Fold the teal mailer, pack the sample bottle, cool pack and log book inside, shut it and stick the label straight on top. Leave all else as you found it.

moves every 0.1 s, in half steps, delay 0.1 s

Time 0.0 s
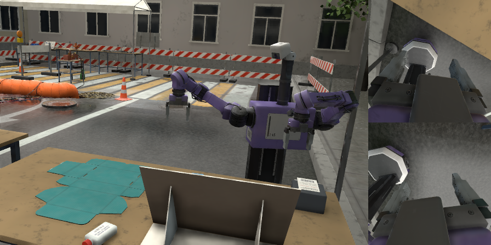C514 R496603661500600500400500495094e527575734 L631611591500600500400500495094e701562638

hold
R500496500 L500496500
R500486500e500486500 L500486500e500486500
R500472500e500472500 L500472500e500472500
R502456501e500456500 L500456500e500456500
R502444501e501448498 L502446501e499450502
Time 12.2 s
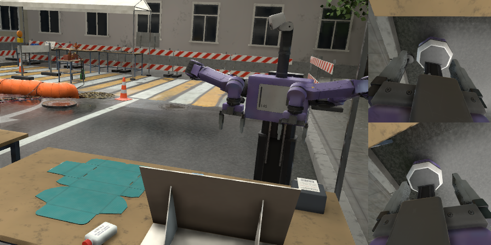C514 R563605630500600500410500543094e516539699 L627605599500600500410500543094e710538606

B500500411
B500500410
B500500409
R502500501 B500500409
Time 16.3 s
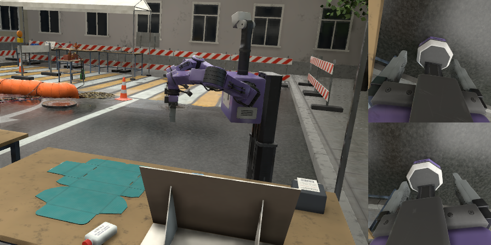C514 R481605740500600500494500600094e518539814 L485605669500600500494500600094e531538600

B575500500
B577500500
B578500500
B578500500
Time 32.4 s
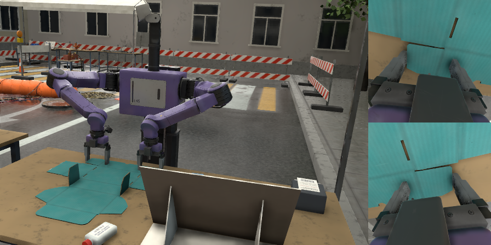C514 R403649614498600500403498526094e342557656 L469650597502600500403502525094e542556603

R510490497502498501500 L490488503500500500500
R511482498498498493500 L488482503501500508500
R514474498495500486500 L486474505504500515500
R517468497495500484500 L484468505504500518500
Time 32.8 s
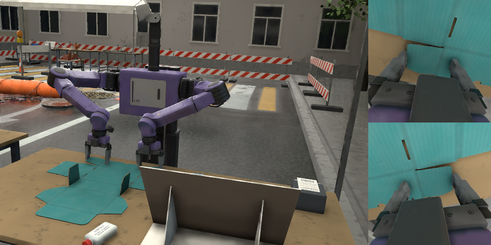C514 R403648614493600502403493525094e344556654 L469648597506600498403507525094e540555602

R521462495495500479500 L481462506505500521500
R524460495495500476500 L478460506506500522500
R521472495e483506523 L481472506
hold
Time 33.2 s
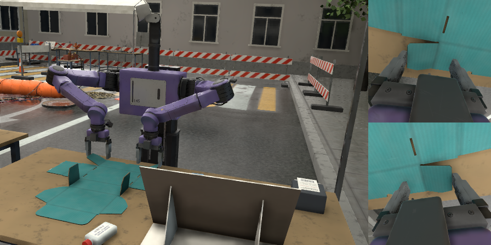C514 R405641613503600499403503525094e340554659 L467641597497600500403497525094e545553604

hold
R506502499499500494500 L493502502501500506500
hold
hold
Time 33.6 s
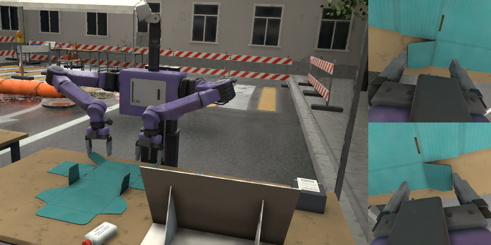C514 R406639613505600498403505525094e339554660 L466639597494600501403494525094e546553605

R510494497497500483500 L490492503505500516500
R512484497494500471500 L486484505509500529500
R519478494490500463500 L481478506510500537500
R524478495490500463476 L478480506510500537476e557530527
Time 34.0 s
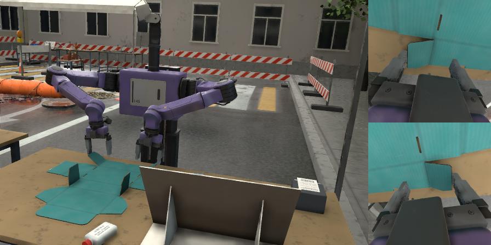C514 R406638613509600498404509525094e337555663 L466638597490600502404490525094e550553606

R522484494494500468500 L478486506509500532500
R522494494494500471460 L481494506508500526460
R522510494497500478468 L479510505509500522469
R522520494498500479475 L478518506509500519469
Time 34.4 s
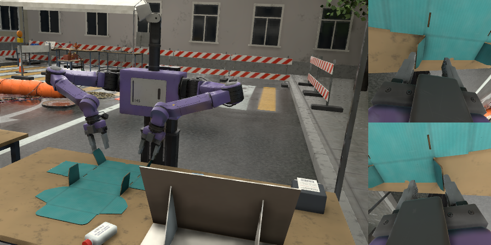C514 R408631613527596492407529523049e333556670 L464632598472596506408471525055e558556610

R530526493499500482500 L471524509507500518500
R536530492497500483500 L463528510507500515500
R548540488498500486500e509528474 L452538514505500514500
R552550486498500489500e516532465 L447548515506500512500e468534479
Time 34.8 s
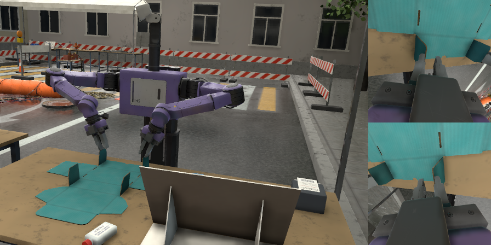C514 R413631611537592490411539523021e333558671 L459631599462592509411461524021e558558611

R551556485498502489500 L447552511503500512500
R544542488495500489500 L456540510502500511500
R534540495 L470540510
R524540498498500496500 L478540509
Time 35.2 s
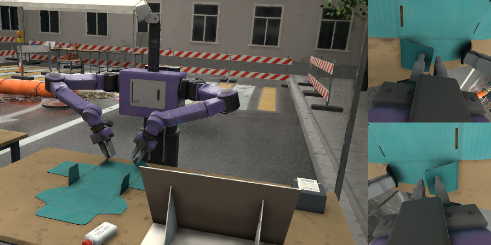C514 R422640609544589489414545523024e336564665 L450640601456589512414455523024e553564607

R512530497 L486532505
R502514497 L496514499
R489480502501500506500 L510480497500498497500
R477452508502500511526e491474513 L525452493498498489526
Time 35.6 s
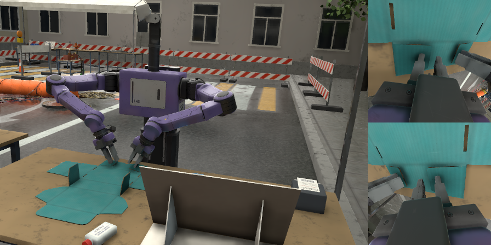C514 R425645608545589488414547522024e338566662 L447645603455589512414454523024e549566605

R466436510505500521500 L534436490495500479500e511452505
R460442503507500528540 L537442483493500472540e499454502
R445462467507500530540 L533462448493500470540
R429482431509500529530 L528482404493500470526
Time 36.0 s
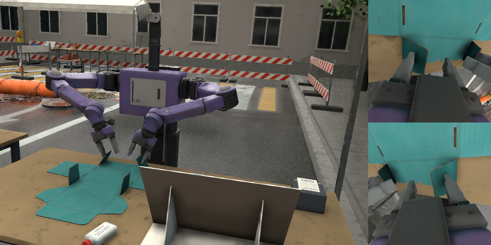C514 R420636610536593490410537523064e337560663 L452636601464593509410463523068e551559606

R419502411508500526500 L526502383493500472500
R420514419508500523500 L529514390493500475500e462496484
R420520444506500522500 L542520412494500478500e482508491
R416522468505500521500e506504492 L559524429494500481500
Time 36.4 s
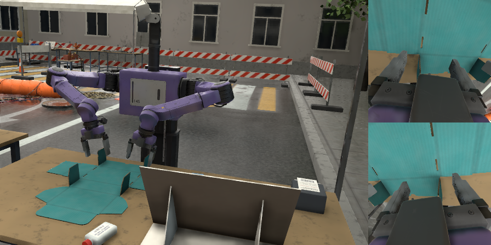C514 R407635596520598495405520525094e341556658 L457635583481598505405480525094e544555604

R399528488505500521500e489512512 L584530440494500481500
R380536501503500520500e476516529 L607536442494500481500
R364542507502500514500e468518544 L621540440495500486500
R366542511e467522548 L620542444
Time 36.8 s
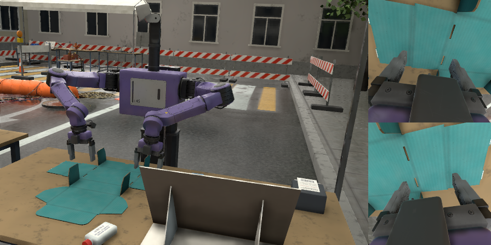C514 R392639593509600498404509525094e340557659 L468639573491600503404491525094e546557604

R407528509500500503500 L584530463
L542512484
L510502497
R500502500
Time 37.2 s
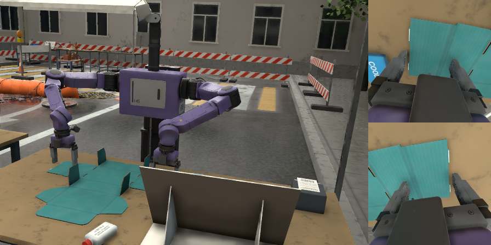C514 R371645594505600499403505525094e335560666 L487645564495600501403495525094e554560608

hold
L498502499
R501508498 L498510499
R500518497 L498518499
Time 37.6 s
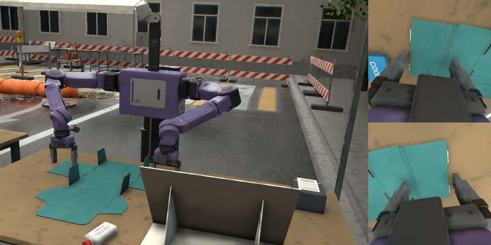C514 R371645594504600499403504525094e335560665 L487645564495600501403495525094e554560608

R498526496 L500526500
R501526496 L498526499
R509518494 L492518501
R516508495 L485508504
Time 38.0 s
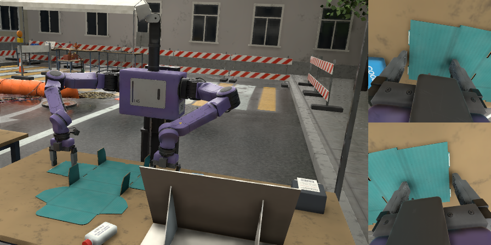C514 R371649593504600499403504525094e336561664 L487649563495600501403495525094e553561607

L485500504
R510502497500498500500 L490500503500500500500
R510500497500498503500 L492498501500500497500
R510496497501498508500 L492494501499500492500
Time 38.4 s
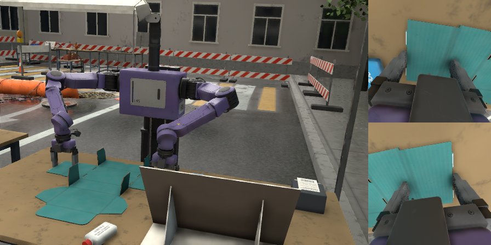C514 R372650593503600499403503525094e337561662 L486650564497600500403497525094e551561606

R510494497503498512500 L492492501497500488500
R510494497504498515500 L490492503496500485500
R511494498505498516500 L490492503496500485500
R511492498504498515500 L489490502498500486500
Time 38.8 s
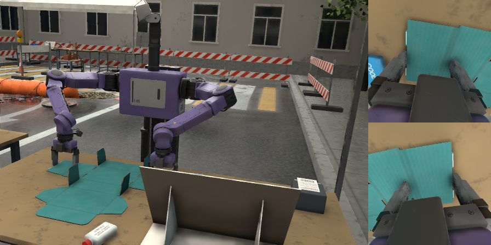C514 R372649593495600501403495525094e339559660 L486649564505600498403505525094e548559605

R511488498501500506500 L488486503499502494500
R514484498499498494500e495500506 L488480503501502506500
R515476496497498488500e488502516 L485474504503502512500
R518468496496498482500 L482468504504500518500
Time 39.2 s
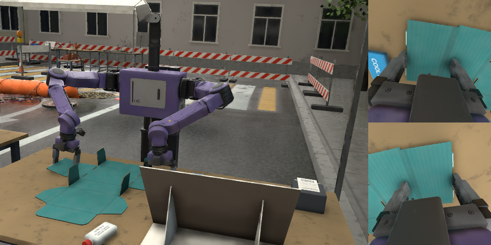C514 R372647593488599503404488525094e341557657 L485647564512599497404512525094e545557604

R524462495495500479500 L478462506505500521500
R526458495495500476500 L475460507505500524500e528498513
R524470495496500482500 L478470506504500518500e525504511
Le514508505
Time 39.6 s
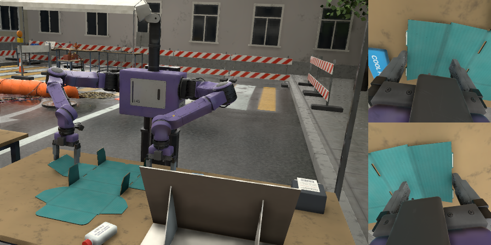C514 R374640592498600501403498525094e338556661 L483640564502600499403502525094e549555606

hold
hold
hold
R515490496496500485500 L486490505505500516500
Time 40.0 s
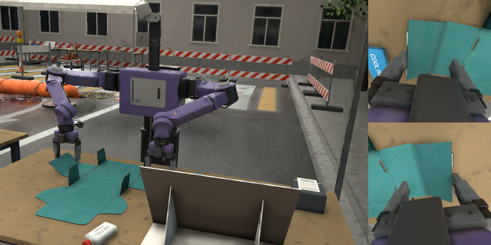C514 R375638592501600500403501525094e338556662 L482638564499600500403499525094e550556606

R522478494493500472500e483514527 L478478506507500528500
R530466493492500464500 L468466509510500534500
R536466492492500464500 L465466511510500534500
R540470490494500468500 L462468512509500532500
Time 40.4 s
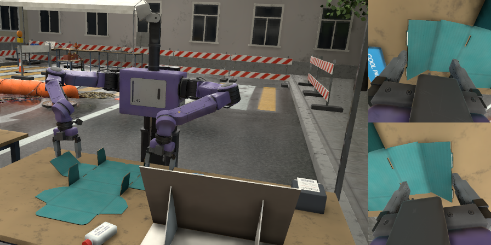C514 R377635591511599497404512525094e336557665 L480635565488599502404488525094e554557608

R540476490493500472500 L462476512507500528500
R533486492 L471488509506500519500
R518500496 L484500505504500508500
R490524503504500505500 L511524498500500493500
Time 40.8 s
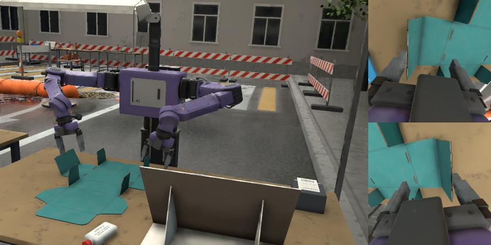C514 R383629590525597493406526524094e334557668 L475629566474596505407473524094e556557609

R466546510506500519500 L536544492497500478500
R445560514508500526500e503510492 L554560487496500472500
R444556516507500525500e501514496 L558556485496500475500
R466512510506500519500 L536514492496498482500
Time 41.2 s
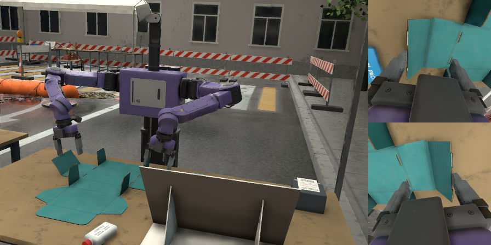C514 R378634591515599496404515524094e335557666 L480634565485599503405484525094e555556609

R499462502502496514500 L504462501495504486500e491476498
R540432492501478508500 L474432515494532491500e484472495
R568438485499456504500 L461436526493560492500e480478493
R584454477500434503500 L460454530494574495500e485486494
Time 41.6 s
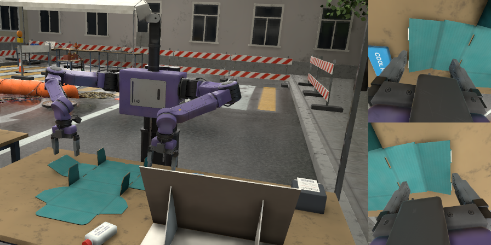C514 R376632592505600498402505521094e336555665 L483632565495600501405495530094e553554608

R593472474499418502500 L464472533494572495500e489494495
R601486475499408502500 L466482542494574495500e489498495
R605494475499400502500 L464488553491578496500e491498496
R608502475498396503500 L463494564491588496500e491502496
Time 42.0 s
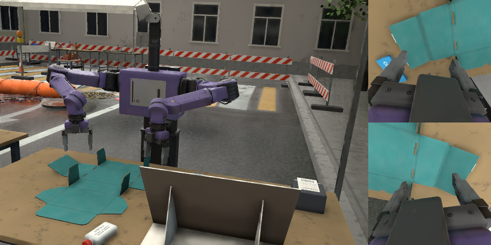C514 R392625588504600500403503475094e343553656 L476625571498600498428500569094e551552607

R609506473498396503500 L461498570491594496500e494510495
R602510476498402503500 L464502576492598494500e492512494
R592514476499412502500 L469506576492596494500e492512494
R579522481497424500500 L471510583492586494500e492508494
